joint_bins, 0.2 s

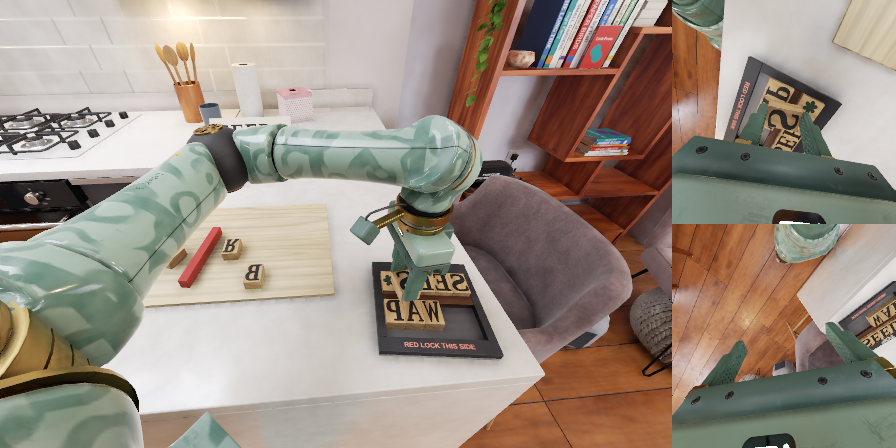R joints 125 56 -78 125 -110 138 -157, 342 -231 254, 0 0 -100, 0 100 0, 110. L joints 97 32 -82 110 133 -121 74, 443 109 92, 0 1 -100, 71 70 0, 45. Torso joints 296. Base. Head 34 39. Camera 154 48 432, 64 43 -63, 56 -83 0

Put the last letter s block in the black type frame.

127 128 128 128 128 127 129 255 116 95 135 96 118 120 101 81 129 128 128 128 128 128
